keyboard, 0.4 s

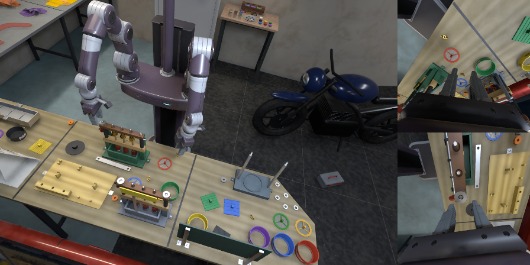R -376 878 759, 1 100 -1, -15 0 -99, 40. L 31 932 654, -19 98 -7, 35 0 -94, 30. Base. Camera 1132, 10 77 64, 99 -13 0

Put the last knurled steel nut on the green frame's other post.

R> a40 f2 w2 L> d78 f42 s14 i2 q15 l3
